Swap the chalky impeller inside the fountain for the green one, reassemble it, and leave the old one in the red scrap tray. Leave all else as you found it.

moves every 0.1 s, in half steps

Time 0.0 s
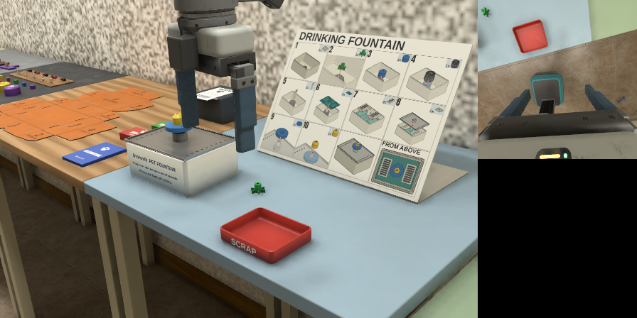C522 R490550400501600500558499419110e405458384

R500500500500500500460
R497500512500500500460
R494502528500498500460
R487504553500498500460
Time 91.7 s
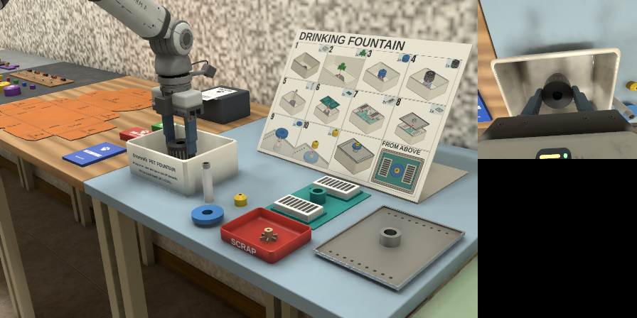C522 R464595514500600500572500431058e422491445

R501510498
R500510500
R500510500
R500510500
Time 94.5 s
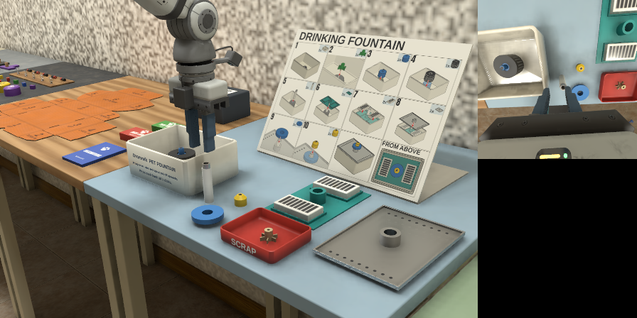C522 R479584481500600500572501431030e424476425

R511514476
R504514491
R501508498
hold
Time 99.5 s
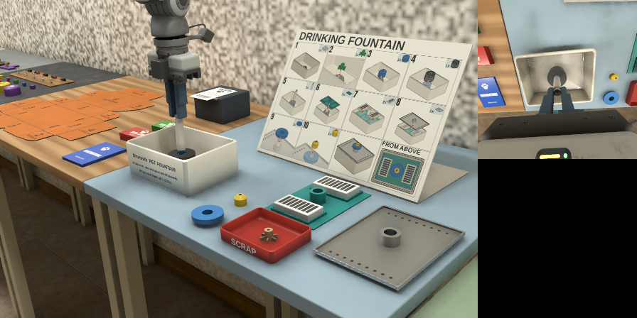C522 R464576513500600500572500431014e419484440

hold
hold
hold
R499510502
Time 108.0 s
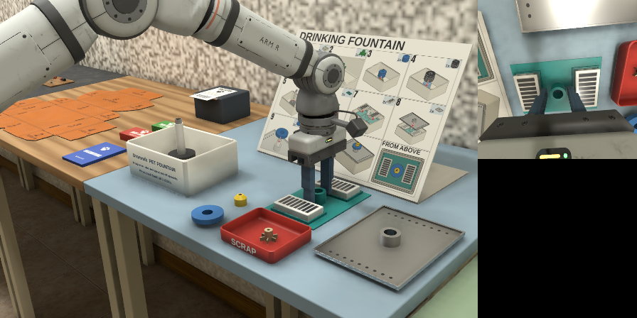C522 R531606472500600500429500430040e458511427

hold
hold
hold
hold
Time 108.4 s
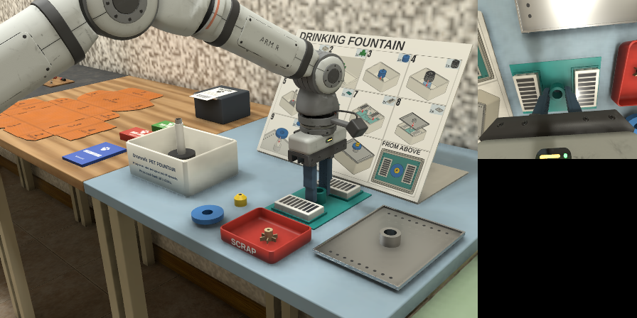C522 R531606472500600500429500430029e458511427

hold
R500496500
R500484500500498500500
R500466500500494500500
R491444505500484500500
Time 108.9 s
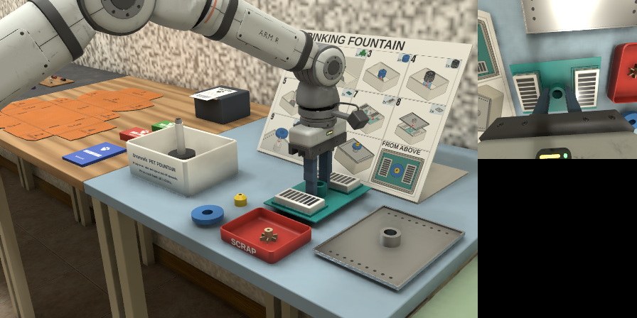C522 R530602472500600500431500427029e458509427

R478428514500472500500
R457424527500468500500
R440426534500468500500
R440442534499466502500
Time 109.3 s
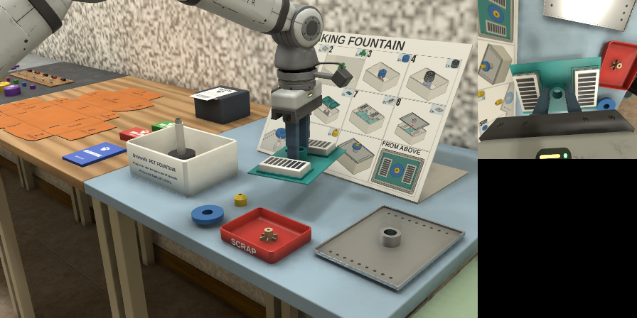C522 R521586479501600500451500413029e450499427

R451460530499466502500
R460476526500466500500
R461478524500464500500
R458478525500464500500
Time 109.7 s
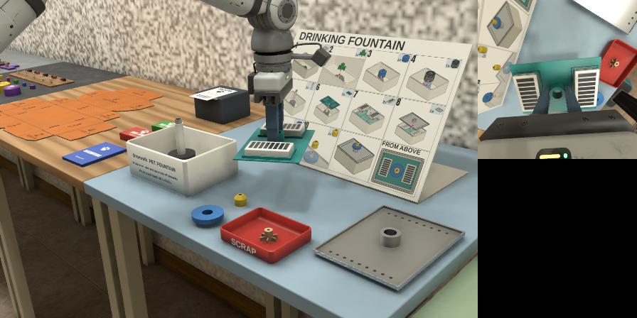C522 R511580484500600500476500403029e444493429

R457478527500464500500
R452480529499464502500
R448478531502462501500
R442480535502462501500
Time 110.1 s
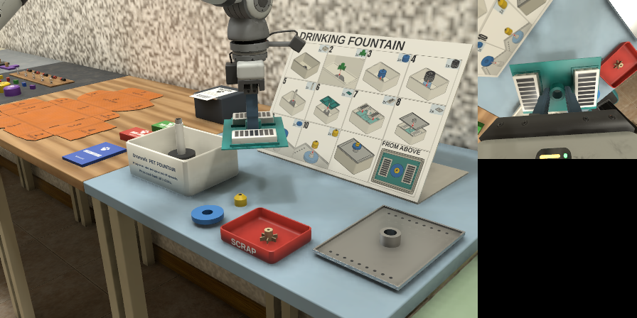C522 R501576491500600500504500400029e437489431

R437480537500464500500
R433482540500464500500
R431480541500464500500
R430480543499464502500
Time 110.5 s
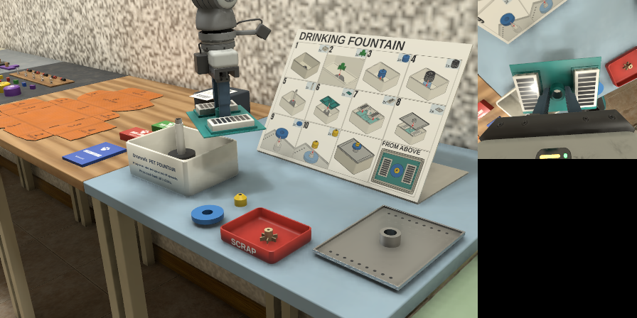C522 R486572500500600500531500405029e429485433

R430480543499464502500
R439482538502464501500
R449486530502464501500
R458492525500464500500
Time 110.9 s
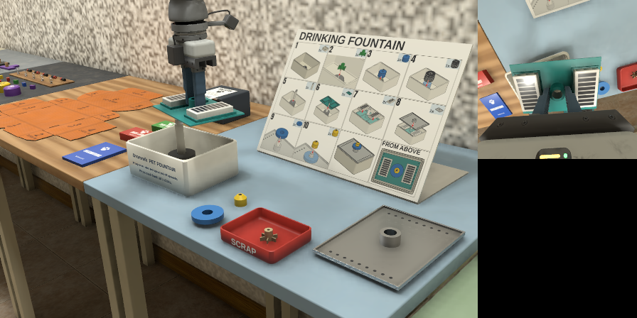C522 R473569508500600500556500417029e423483436

R463496523500466500500
R458504525500474500500
R456512524500482500500
R469518519500486500500
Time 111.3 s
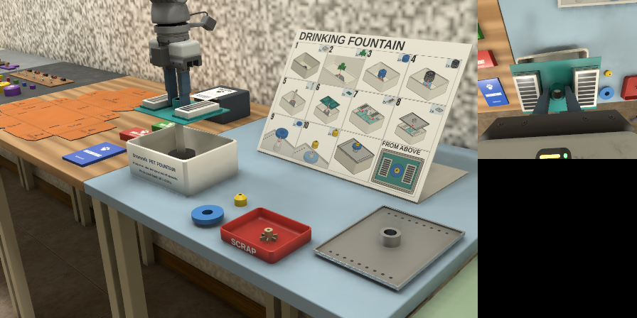C522 R464571513500600500571499429029e419483438

R488518508502490501500
R497512501
hold
hold
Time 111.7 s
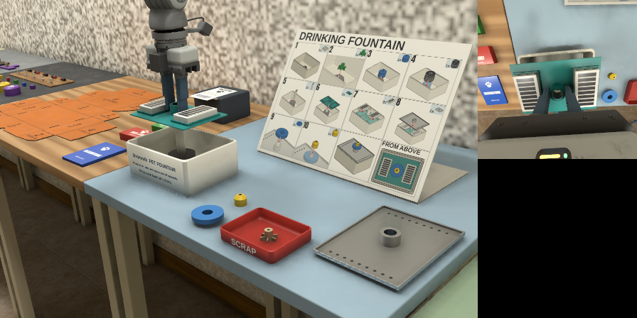C522 R464573514500600500573500431029e418483439

hold
hold
R501500498
R499504497
R498506499
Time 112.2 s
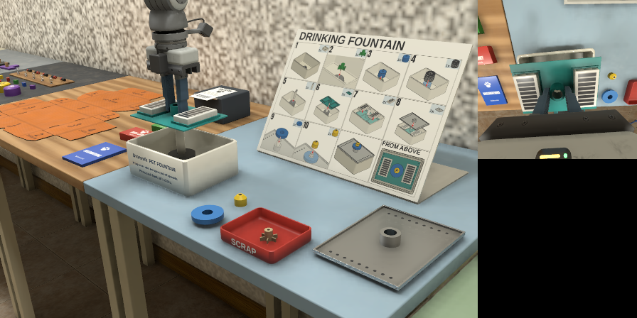C522 R464574513500600500573500431029e418483439

R498508499
R500510500
R500510500
R500510500
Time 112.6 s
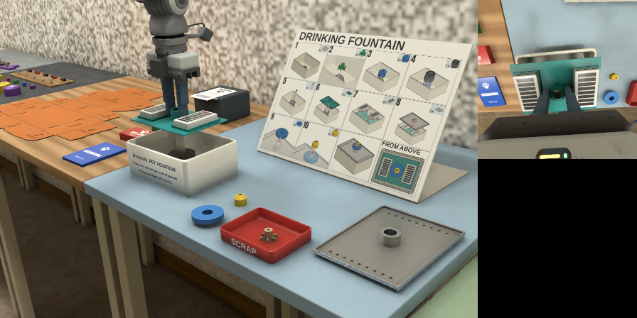C522 R464576514500600500573500431029e419484440

R498508499
R498508499
R500508500
R500510500
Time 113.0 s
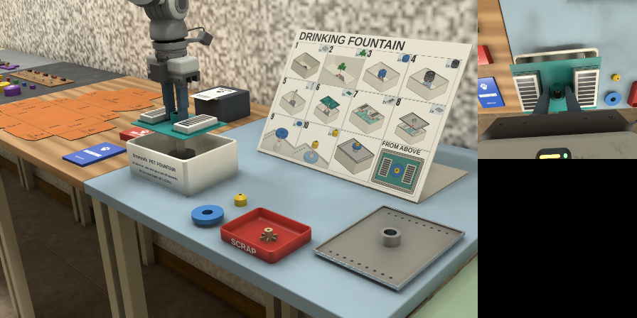C522 R463578514500600500573500431029e419485440

R500512500
R500498500
hold
hold
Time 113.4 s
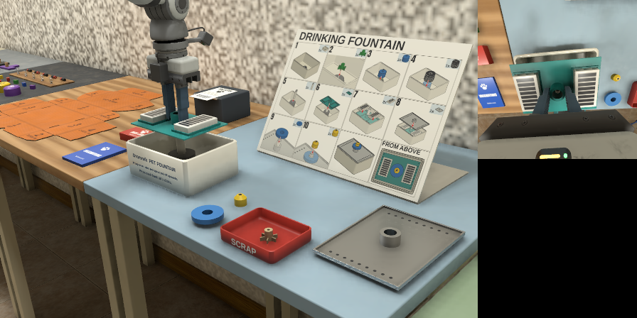C522 R464578514500600500573500431029e419485440

hold
R500498500
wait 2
R501500498
R501502498
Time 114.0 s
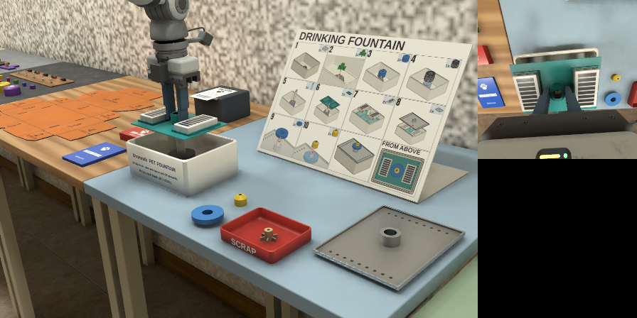C522 R464578514500600500573500431029e419485440

R503502499
hold
hold
R498498499498500499500
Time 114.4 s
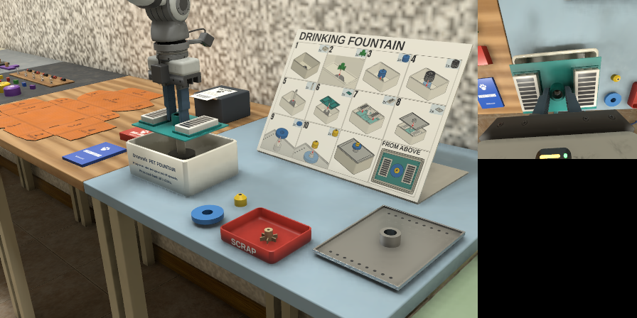C522 R464579513500600500573500431029e419485440

hold
hold
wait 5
R500500500
R500504500
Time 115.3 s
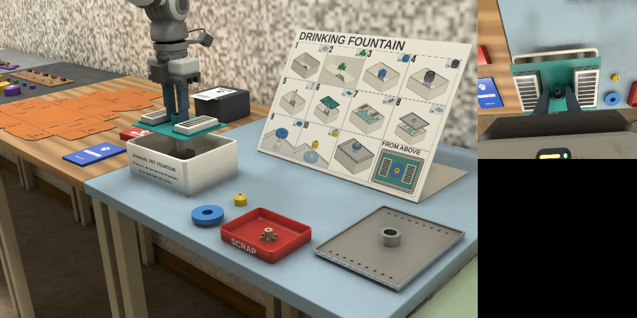C522 R464579513500600500573500431029e419485441

R500508500
R498510499
R498510499
R500510500
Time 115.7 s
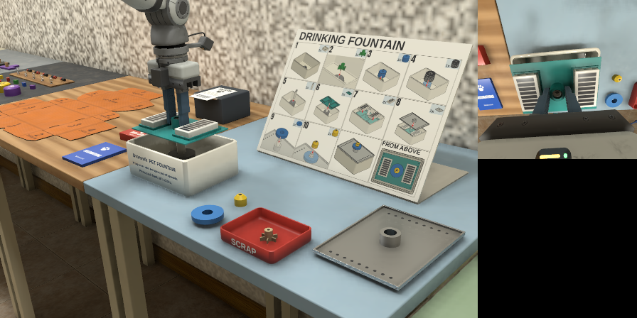C522 R464581513500600500573500431029e419486441

R500510500
R501510498
R499510497
R498510499
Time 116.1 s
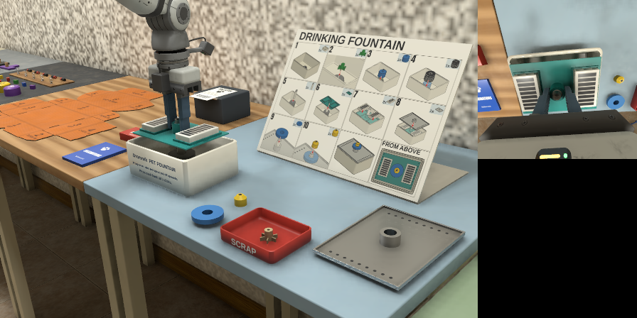C522 R464583513500600500573500431029e420486442

R500510500
R500510500
R500508500
R500508500
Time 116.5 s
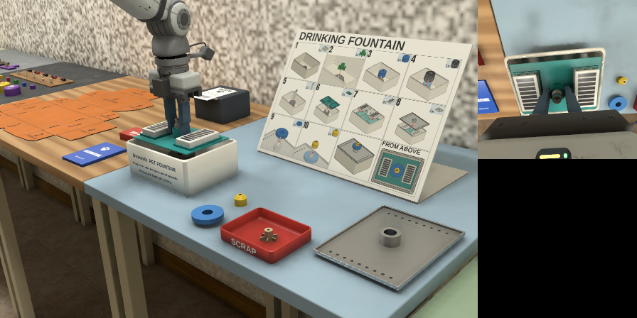C522 R464586513500600499573500431029e420487442

R500508500
R500510500
R500510500
R498510499
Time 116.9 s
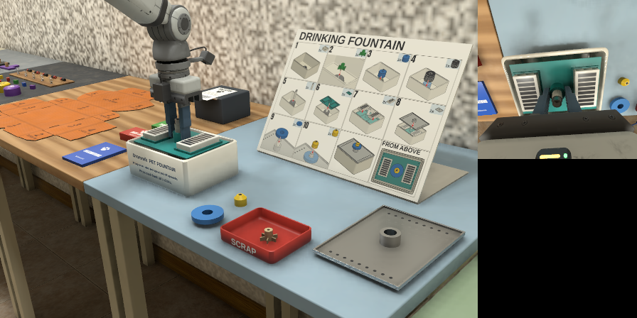C522 R464588513500600500573500431029e421488443

R498510499
R500510500
R501508498
R501508498
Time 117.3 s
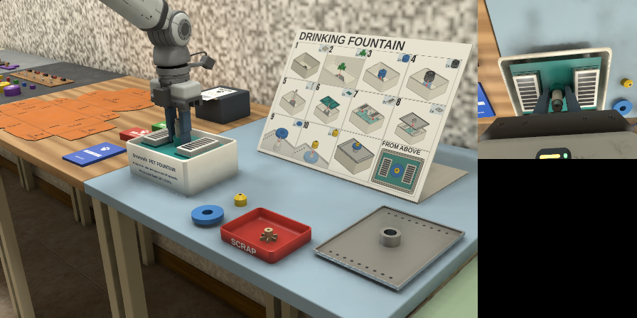C522 R464591513500600499573500431029e421489444

R498508499
R500510500
R500510500
R500508500
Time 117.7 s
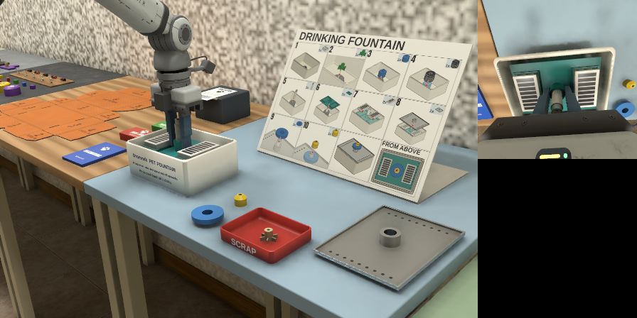C522 R464593513500600500573500431029e421490444

R498508499
hold
hold
hold
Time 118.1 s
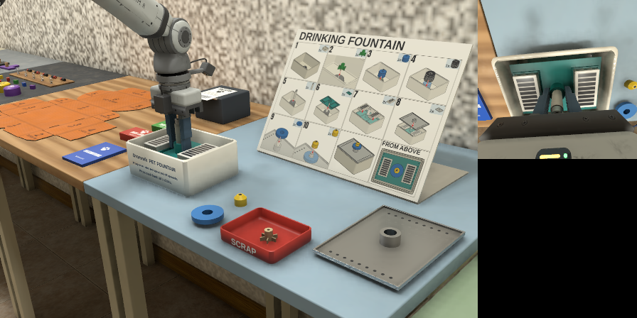C522 R464594513500600500573500431029e422490445

R500502500500500500511
hold
hold
hold
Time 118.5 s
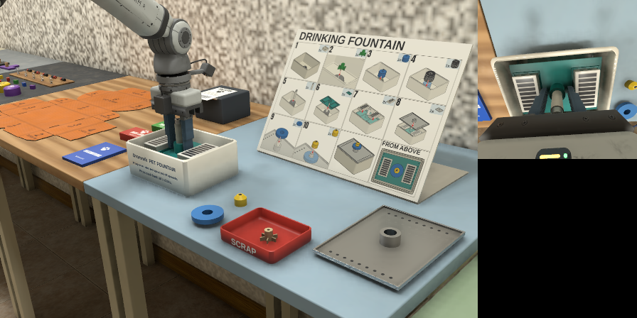C522 R464594513500600500573500431040e422490445

R500494500
R500478500
R500460500
R501438498
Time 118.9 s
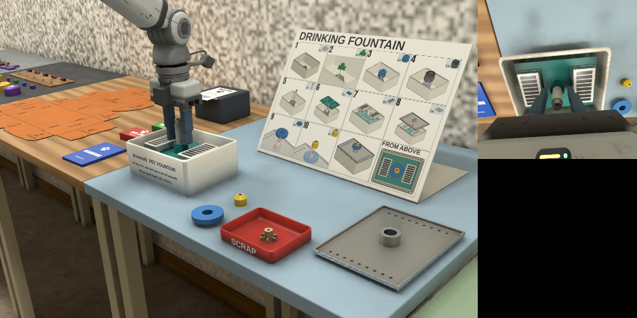C522 R464588513500600500573500431040e421489443

R500428500
R500436500
R504452495500502500508
R519470482500504500500
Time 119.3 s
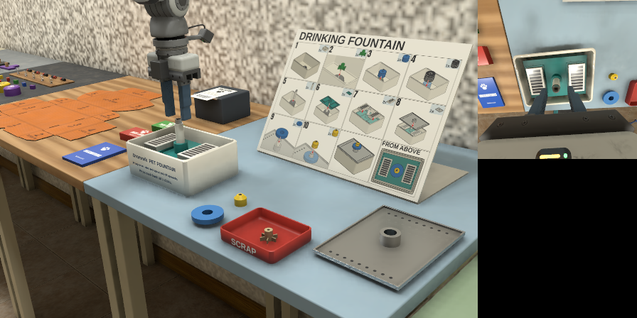C522 R465576513501600500572500430042e419484440

R533484471500510500500
R535496467500520500500
R536504466500530500500
R550510453500534500500
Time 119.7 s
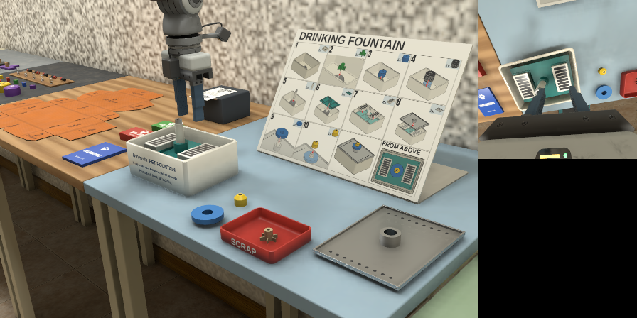C522 R473575505500600500559500419048e422482436

R569514437500536500500
R575514431500538500500
R575516431500536500500
R575516431500536500500
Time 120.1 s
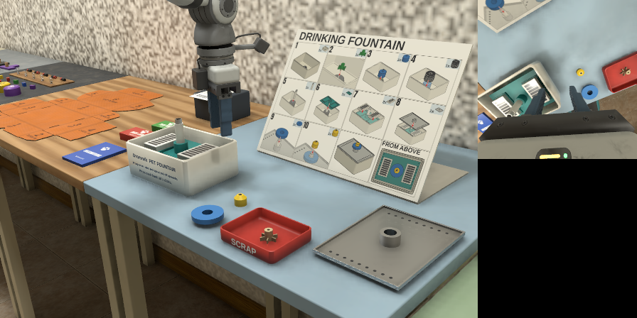C522 R489579490500600500535500406048e429483430

R576516429498536499500
R576514429498536499500
R574514430500536500500
R574516430500536500500
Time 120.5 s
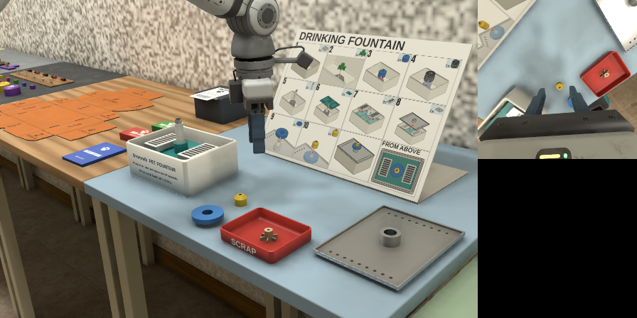C522 R505582474500600500507500400048e438485424

R575516431498536499500
R575516431498536499500
R575516431500536500500
R575516431501536498500
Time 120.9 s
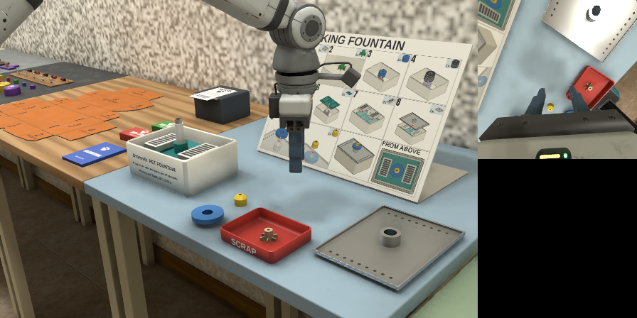C522 R522586459499600500480500402048e447490418

R575516431501536498500
R574516430498536499500
R573514432498536499500
R565514440500536500500
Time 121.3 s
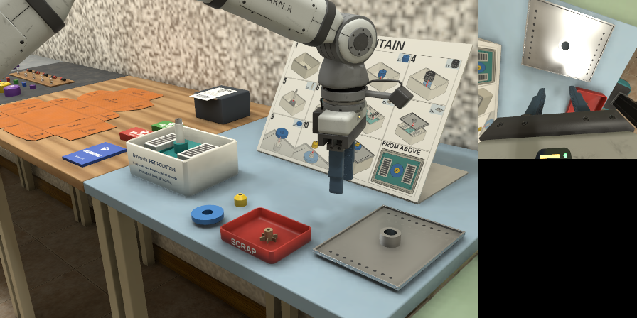C522 R538589444500600500454500411048e457497412

R557514447500536500500
R546514457498534499500
R541516464499530497500
R541524464501524498500
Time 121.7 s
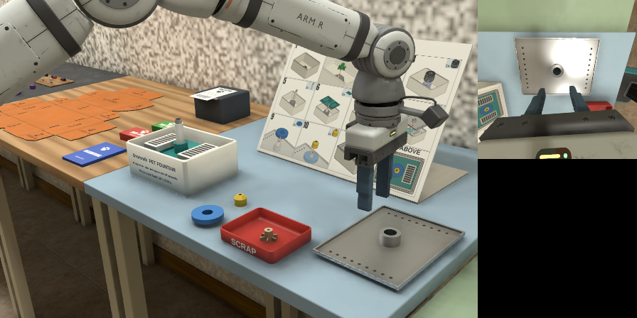C522 R547592436500600500435500424048e464505408

R539534463500516500500
R523536478500510500500
R508526493500506500500
R501510498
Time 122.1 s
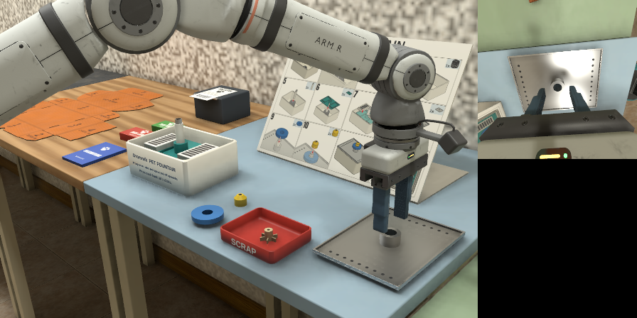C522 R553599431500600500428500430048e469511406

hold
hold
R497500501
hold
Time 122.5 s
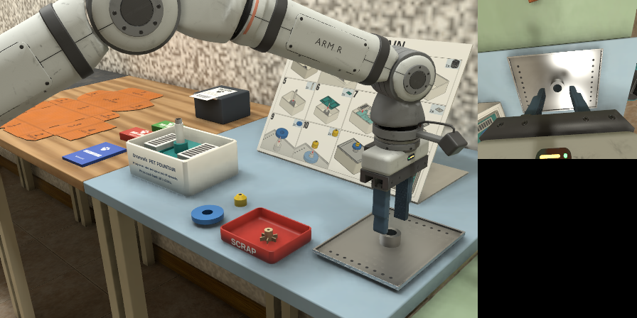C522 R553599431500600500428500430048e469512406

R500504500
R500518500
R499530502
R499532502
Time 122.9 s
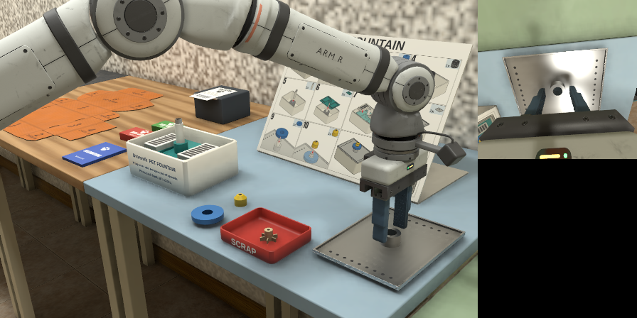C522 R553604431500600500428500430048e469513406

R500524500
R500512500
R500504500
hold
R500500500500500500460
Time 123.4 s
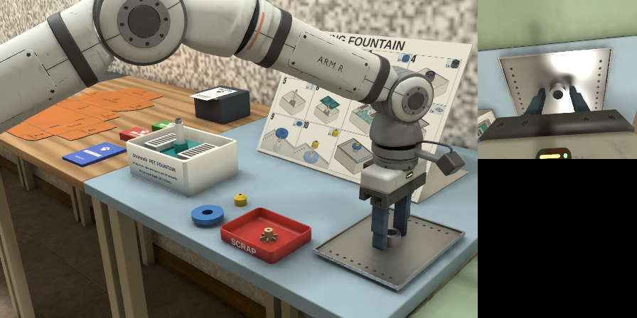C522 R553606431500600500428500430048e470515406

R500498500500500500460
R500498500500500500460
R500498500501500498460
R500500500501500498467
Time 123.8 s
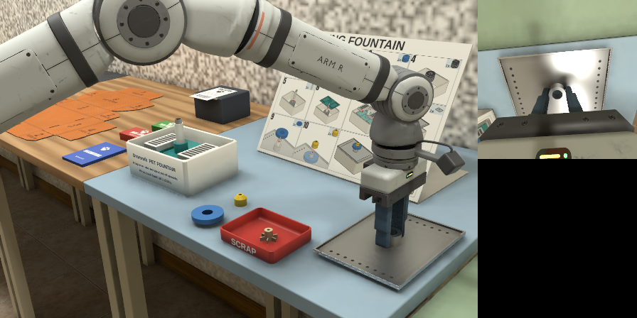C522 R553606431500600500428500430032e470515406

R500500500500500500500
R500496500
R500480500500498500500
R494458504500492500500
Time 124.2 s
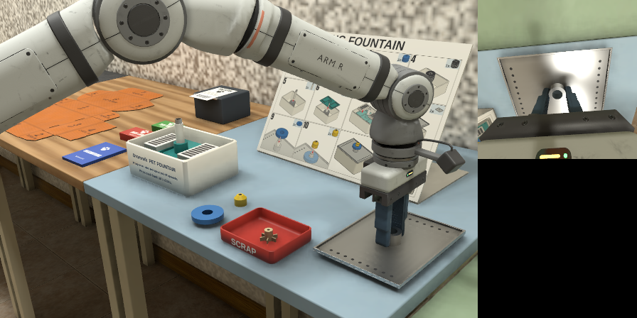C522 R553605431500600500429500430031e470514406

R481436518500484500500
R465426533500480500500
R449432545500478500500
R441446552500478500500
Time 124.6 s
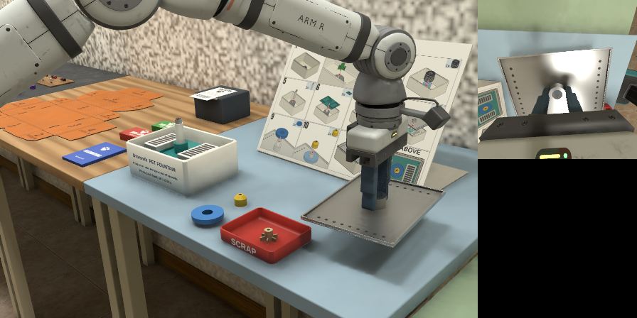C522 R548592436500600500437500422031e463503408

R448464547500472500500
R458476538500466500500
R458482538500464500500
R451480546500464500500
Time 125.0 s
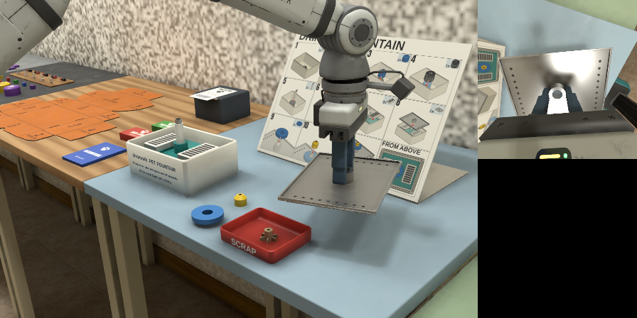C522 R536585447500600500460500408031e455495412

R439478556502464501500
R431478563502464501500
R425480569499466502500
R421478572499466502500
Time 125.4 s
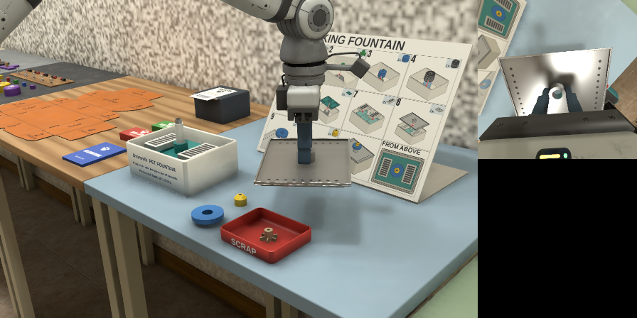C522 R521581461500600500486500401031e447489417

R421478572500466500500
R420478569500466500500
R421478572500466500500
R423478572502466501500
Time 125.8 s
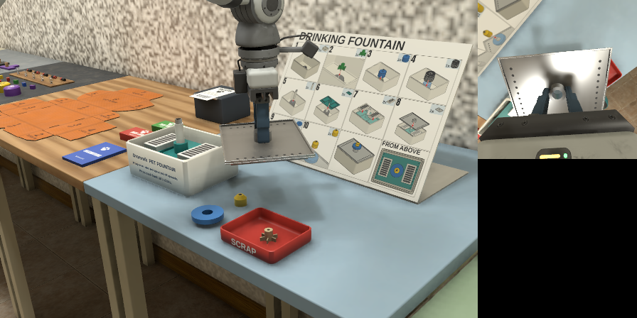C522 R504576477501600499513499401031e436483423

R421480572501466503500
R421478572500466500500
R421478572500466500500
R422480570502466501500
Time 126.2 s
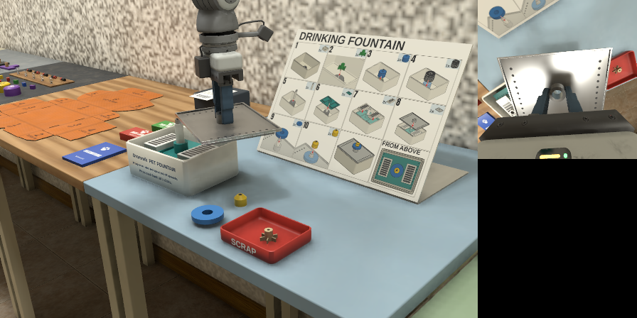C522 R486572492500600499538499407031e428481429

R427480568502464501500
R432482561500464500500
R445488548500464500500
R458496538502468501500
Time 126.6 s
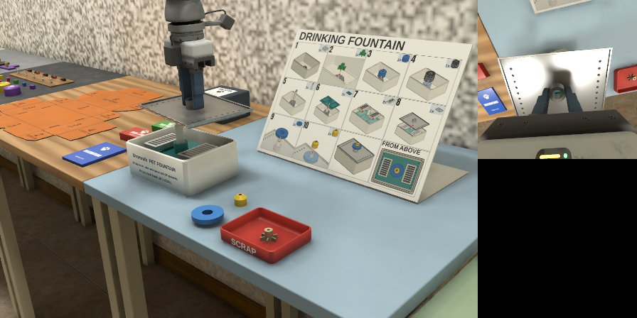C522 R473569505501600500559499419031e421481434

R458504538501476503500
R456514539500486500500
R470520528500492500500
R489518510500494500500
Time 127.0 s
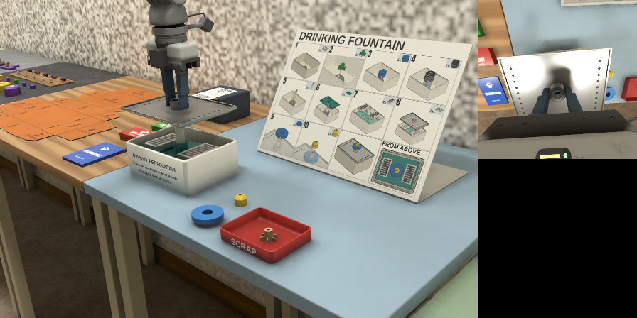C522 R464571513500600500571500430031e418483439

R499510502
R498504499500498500500
hold
R501498498
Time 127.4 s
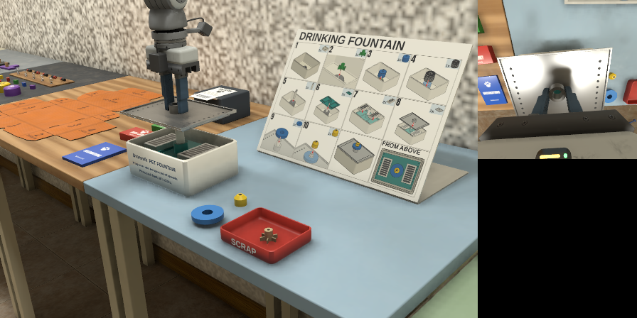C522 R464573514500600500573500432031e418484439

hold
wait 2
R498500499
R498504499
R498506499
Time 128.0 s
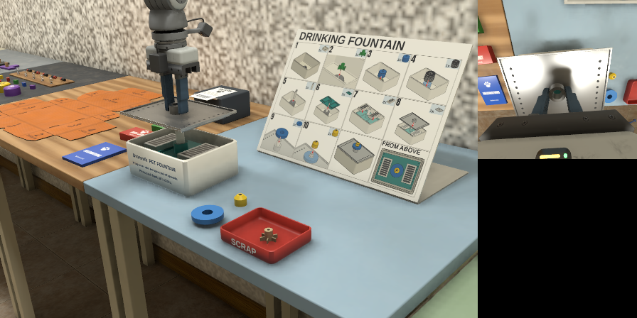C522 R464574514500600500573500431031e418484439

R498508499
R500510500
R500510500
R501510498
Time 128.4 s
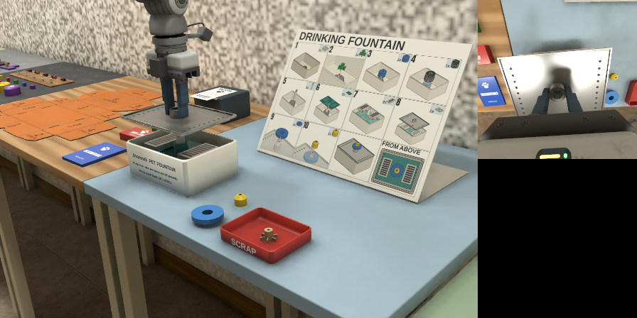C522 R464576514500600500573500431031e419484440

R501510498
R500510500
R500510500
R498508499
